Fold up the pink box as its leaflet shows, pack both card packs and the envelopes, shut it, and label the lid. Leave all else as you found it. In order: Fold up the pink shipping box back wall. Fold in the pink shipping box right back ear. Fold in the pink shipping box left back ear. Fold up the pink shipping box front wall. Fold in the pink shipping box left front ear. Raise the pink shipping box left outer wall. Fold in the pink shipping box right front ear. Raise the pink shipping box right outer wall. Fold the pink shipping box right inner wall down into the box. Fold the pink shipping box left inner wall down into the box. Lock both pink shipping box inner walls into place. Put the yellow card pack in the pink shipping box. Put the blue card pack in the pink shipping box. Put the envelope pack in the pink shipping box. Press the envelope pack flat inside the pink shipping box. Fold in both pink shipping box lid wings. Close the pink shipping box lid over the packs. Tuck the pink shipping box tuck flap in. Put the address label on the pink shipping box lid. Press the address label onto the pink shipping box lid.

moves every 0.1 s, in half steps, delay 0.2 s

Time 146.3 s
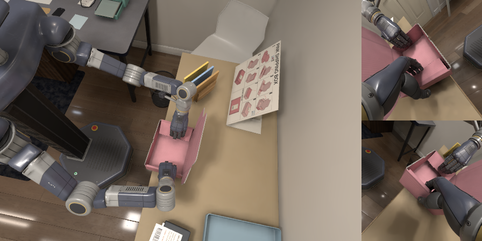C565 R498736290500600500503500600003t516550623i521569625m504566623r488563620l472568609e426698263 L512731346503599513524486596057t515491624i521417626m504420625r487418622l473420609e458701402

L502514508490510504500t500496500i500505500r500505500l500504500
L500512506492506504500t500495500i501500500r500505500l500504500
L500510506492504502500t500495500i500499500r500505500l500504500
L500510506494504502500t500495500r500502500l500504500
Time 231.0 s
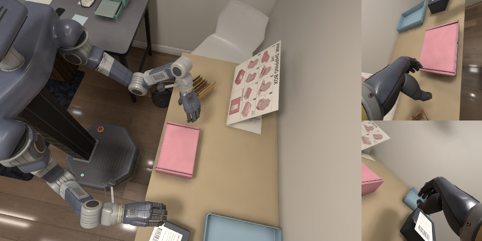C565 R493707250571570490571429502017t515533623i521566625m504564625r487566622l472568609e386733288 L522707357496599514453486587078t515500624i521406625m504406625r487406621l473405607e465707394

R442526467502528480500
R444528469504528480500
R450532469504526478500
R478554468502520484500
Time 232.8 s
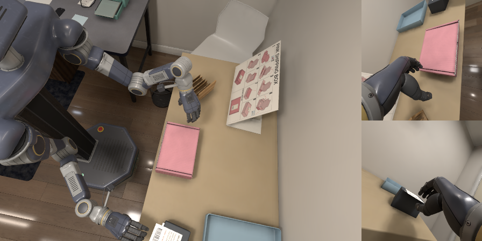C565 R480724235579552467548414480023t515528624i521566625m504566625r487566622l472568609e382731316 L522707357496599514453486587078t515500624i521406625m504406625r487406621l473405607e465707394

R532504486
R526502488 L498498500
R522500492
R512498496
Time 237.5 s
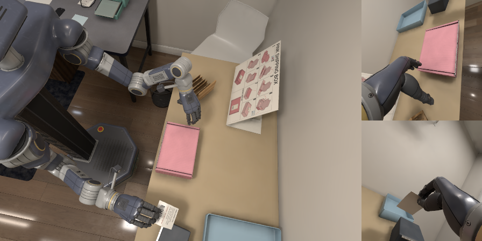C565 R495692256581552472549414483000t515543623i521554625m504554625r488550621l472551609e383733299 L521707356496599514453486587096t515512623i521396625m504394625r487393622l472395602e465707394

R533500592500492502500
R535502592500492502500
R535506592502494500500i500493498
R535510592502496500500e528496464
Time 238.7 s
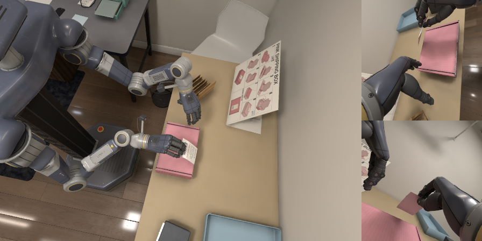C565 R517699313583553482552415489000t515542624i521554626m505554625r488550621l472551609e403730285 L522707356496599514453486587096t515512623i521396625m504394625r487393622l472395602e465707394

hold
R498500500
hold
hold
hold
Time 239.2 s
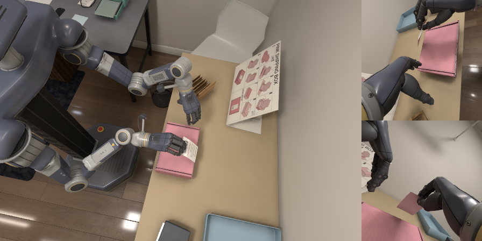C565 R517699313583553482552415489000t515542624i521554626m505554625r488550621l472551609e403730285 L521707356496599514453486587096t515512623i521396625m504394625r487393622l472395602e465707394

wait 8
Rt502507498i499493497m500497499
hold
hold
hold
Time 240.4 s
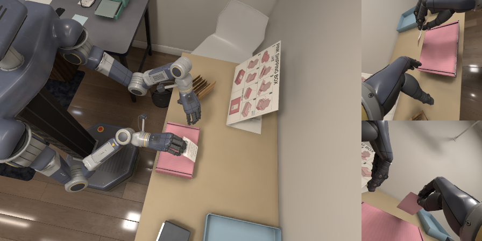C565 R517699313583553482552415489000t515542624i521553625m504554625r488550621l472551609e403730285 L521707356496599514453486587096t515512623i521396625m504394625r487393622l472395602e465707394

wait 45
Rt501507497
hold
hold
hold
hold
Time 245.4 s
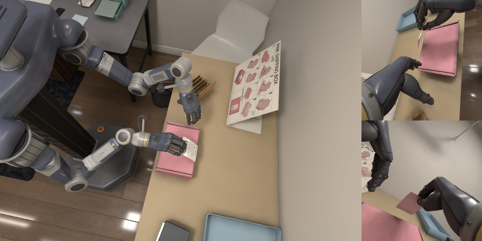C565 R517699313583553482552415489000t515542624i521553625m504554625r488550621l472551609e403730285 L521707356496599514453486587096t515512623i521396625m504394625r487393622l472395602e465707394

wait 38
Rt501507498m500496498
hold
hold
hold
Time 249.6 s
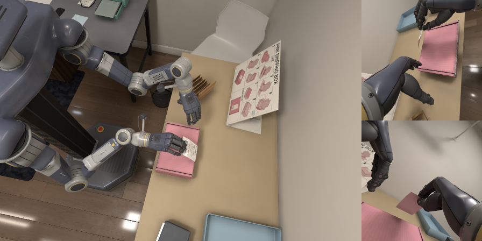C565 R517699313583553482552415489000t515542624i521553625m504553625r488550621l472551609e403730285 L521707356496599514453486587096t515512623i521396625m504394625r487393622l472395602e465707394

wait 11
R496502500
R492518500
R484534502
R476538504500500498500
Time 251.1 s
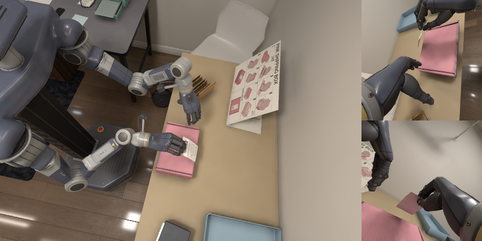C565 R517701313583553482552415489000t515542624i521553625m504553625r488550621l472551609e401731286 L522707356496599514453486587096t515512623i521396625m504394625r487393622l472395602e465707394

R468534504500500496500
R464532506500500494500
R462532509498500494500
R464534508498500494500
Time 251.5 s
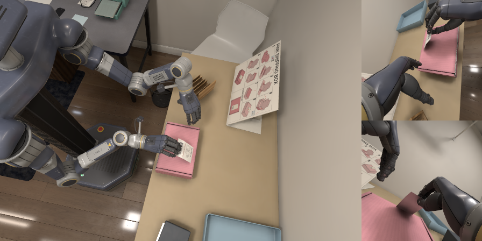C565 R511709314584551482549414489000t515542624i521553625m504553625r488550621l472551609e388733292 L521707356496599514453486587096t515512623i521396625m504394625r487393622l472395602e465707394

R468536506500500494500
R472538504500500496500
R478538504
R486524504
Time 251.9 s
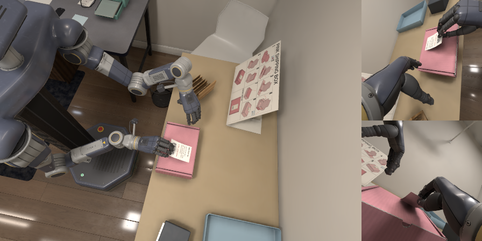C565 R504717316586547482546412490000t515542624i521553625m504553625r488550621l472551609e375732301 L521707356496599514453486587096t515512623i521396625m504394625r487393622l472395602e465707394

hold
hold
hold
hold
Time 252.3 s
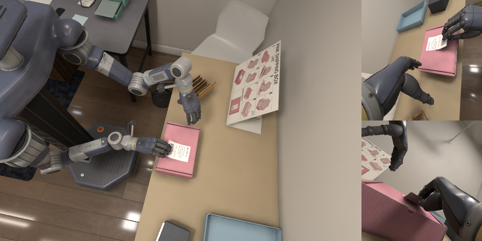C565 R502720316586547482546412490000t515542624i521553625m504553625r488550621l472551609e373732302 L522707356496599514453486587096t515512623i521396625m504394625r487393622l472395602e465707394

hold
hold
L491510460
L483520418
L481524400
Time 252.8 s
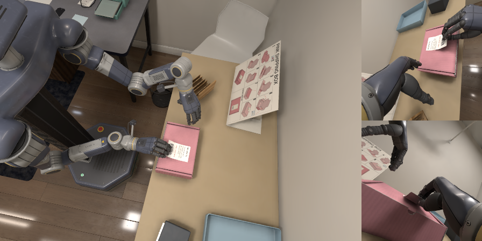C565 R502720316586547482546412490000t515542624i521553625m504553625r488550621l472551609e373732302 L522707356496599513453487587096t515512623i521396625m504394625r487393622l472395602e465707393

L481524404
L481526412
L483530424
L487536444
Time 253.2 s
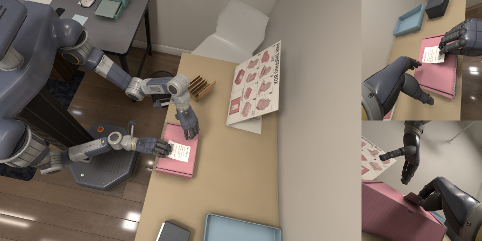C565 R502720316586547482546412490000t515542624i521553625m504553625r488550621l472551609e373732302 L518713335496599514453486587096t515512623i521396625m504394625r487393622l472395602e462708384

L492538466
L494536484
L496530496
L496522502
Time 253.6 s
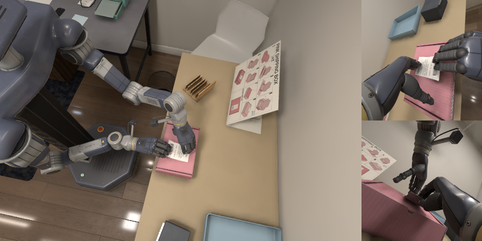C565 R502720316586547482546412490000t515542624i521553625m504553625r488550621l472551609e373732302 L516721324496599514453486587096t515512623i521396625m504394625r487393622l472395602e459710382

hold
Lm501497501
hold
Lm501496501
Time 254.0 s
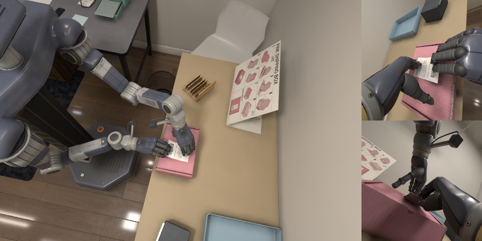C565 R502720316586547482546412490000t515542624i521553625m504553625r488550621l472551609e373732302 L516722323499599511453490588096t515512623i521396625m504396624r487393622l472395602e458711382

hold
Lm500495501
hold
Lm500494501
hold
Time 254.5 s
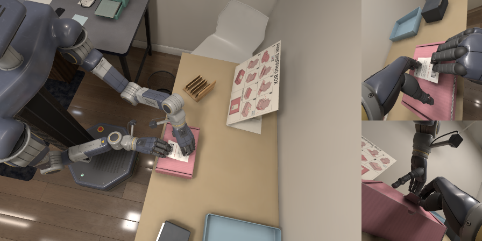C565 R502720316586547482546412490000t515542624i521553625m504553625r488550621l472551609e373732302 L516722323499599511453490588096t515512623i521396625m504396625r487393622l472395602e458711382

Lm500493501
hold
Lm500492500
hold
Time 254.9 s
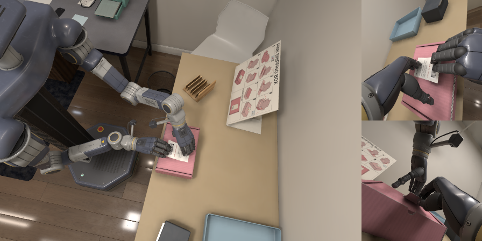C565 R502720316586547482546412490000t515541624i521553625m504553625r488550621l472551609e373732302 L516722323499599510453490588096t515512623i521396625m504396626r487393622l472395602e458711382

Lm500491500
hold
Lm500491499
Lm500490499
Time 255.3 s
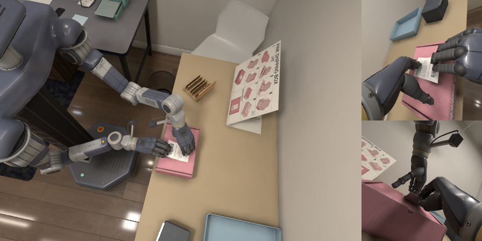C565 R502720316586547482546412490000t515541624i521553625m504553625r488550621l472551609e373732302 L516722324499599510453490588096t515512623i521396625m504396626r487393622l472395602e458711382

hold
Lm500490499
hold
Lm500489498
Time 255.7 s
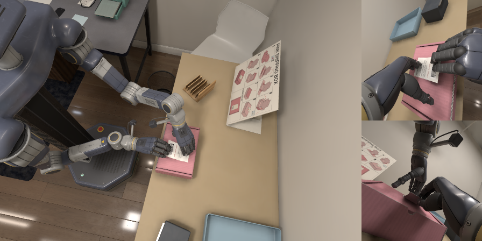C565 R502720316586547482546412490000t515541624i521553625m504553625r488550621l472551609e373732302 L516722324499599510453490588096t515512623i521396625m504395626r487393622l472395602e458711382

hold
Rt500508498i500494498m500497499l500499500
hold
hold
hold
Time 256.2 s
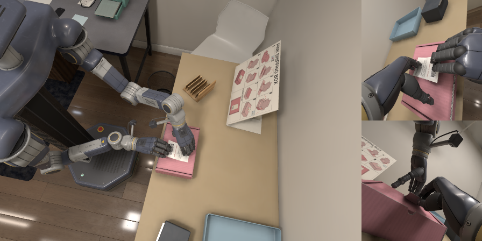C565 R502720316586547482546412490000t515542624i521553625m504554626r488550621l472551609e373732302 L516722324499599511453490588096t515512623i521396625m504392625r487393622l472395602e458711382

Rt500509497i499493497m500495498l500499500
Lm500494500
hold
hold
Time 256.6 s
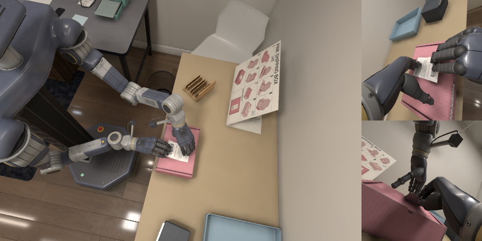C565 R502720316586547482546412490000t515542624i521553625m504553626r488550621l472550609e373732302 L516722324499599511453490588096t515512623i521396625m504392625r487393622l472395602e458711382

Lm500495500
hold
hold
Lm500496500
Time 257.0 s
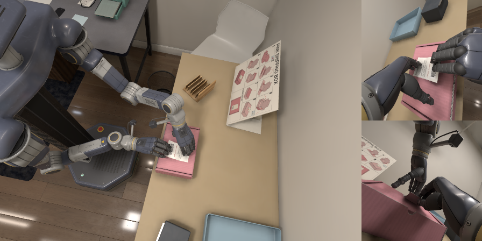C565 R502720316586547482546412490000t515542624i521553625m504553626r488550621l472549609e373732302 L516722324499599510453490588096t515512623i521396625m504392625r487393622l472395602e458711382

hold
hold
Lm500497501
hold
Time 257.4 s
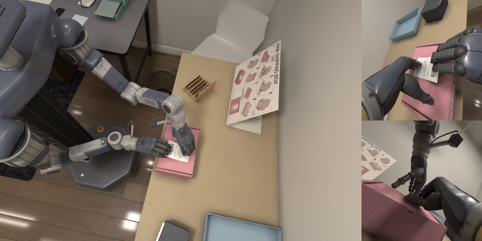C565 R502720316586547482546412490000t515542624i521553625m504553626r488550621l472549609e373732302 L516722323499599510453490588096t515512623i521396625m504392625r487393622l472395602e458711382

hold
Lm500497501
hold
Lm500498501
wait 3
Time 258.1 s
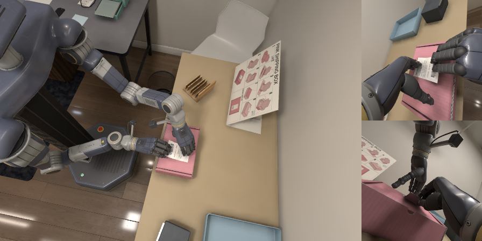C565 R502720316586547482546412490000t515542624i521553625m504553626r488550621l472549609e373732302 L516722323499599510453491588096t515512623i521396625m504393625r487393622l472395602e458711382

hold
hold
Lm500499500
hold
L496518502508500506500
Lm500499501
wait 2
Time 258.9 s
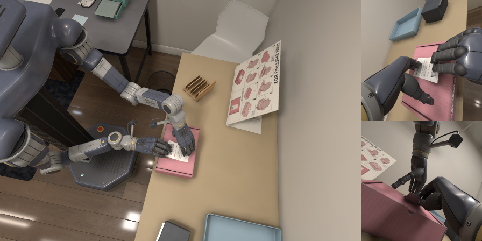C565 R502720316586547482546412490000t515542624i521553625m504553626r488550621l472549609e373732302 L516722323499599511453490588096t515512623i521396625m504393625r487393622l472395602e458711382

hold
Lm500500502
hold
hold
hold
Lm501500501
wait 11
Lm501501501
hold
hold
